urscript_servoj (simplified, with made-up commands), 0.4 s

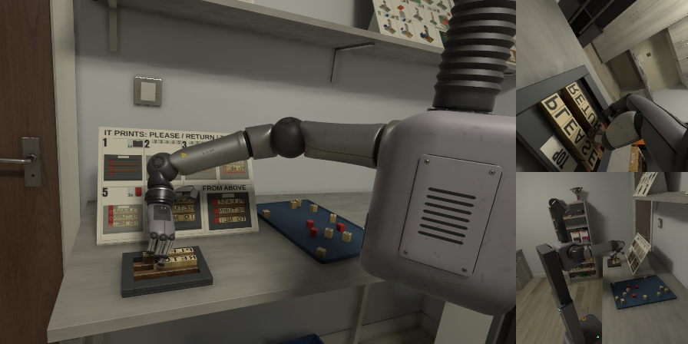R joints 89 14 65 54 144 76 58, 517 14 29, 10 13 -99, -81 58 -1, 7, tips 13 26 104, 13 53 105, 6 38 53, -8 36 47. Torso joints 823. Base. Camera 74 439 379, 46 -86 -23, -86 -49 10
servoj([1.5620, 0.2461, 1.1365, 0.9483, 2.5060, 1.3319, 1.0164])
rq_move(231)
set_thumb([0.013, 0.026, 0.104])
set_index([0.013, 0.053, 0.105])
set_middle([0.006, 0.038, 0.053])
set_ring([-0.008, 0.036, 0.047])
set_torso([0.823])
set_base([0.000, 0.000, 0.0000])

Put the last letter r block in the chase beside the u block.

servoj([1.5629, 0.2460, 1.1357, 0.9492, 2.5063, 1.3309, 1.0166])
rq_move(219)
set_thumb([0.013, 0.022, 0.104])
set_index([0.013, 0.057, 0.105])
set_base([0.000, 0.000, 0.0003])
